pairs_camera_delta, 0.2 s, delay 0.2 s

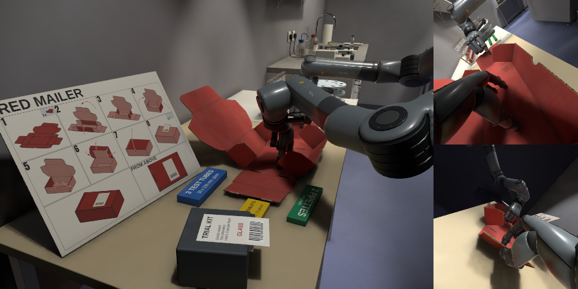R 292 -68 1171, -17 98 -5, -39 -11 -91, 0, tips 17 38 121, 24 53 121, 6 44 67, -13 40 59. L 191 40 965, 0 94 35, -36 32 -87, 50, tips 17 -4 126, 28 -97 126, 6 -44 68, -13 -40 61. Base. Camera 404, -1 -93 -36

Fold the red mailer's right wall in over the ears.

R: position x=-7 y=+0 z=-9 rotation rx=+4.4 ry=+0.2 rz=-2.0 grip=+1 thumb thumb_x=+4 thumb_y=+25 thumb_z=-11 index index_x=-2 index_y=-21 index_z=-11 middle middle_x=+0 middle_y=+1 middle_z=-3 ring ring_x=+0 ring_y=+1 ring_z=-1 | L: position x=-2 y=+15 z=+0 rotation rx=-2.2 ry=-0.2 rz=+0.7 grip=+5 thumb thumb_x=+0 thumb_y=+7 thumb_z=-1 index index_x=+0 index_y=+3 index_z=+1 middle middle_x=+0 middle_y=+0 middle_z=-1 ring ring_x=+0 ring_y=-1 ring_z=-1 | base forward=+0 left=+0 turn_left=+0.0
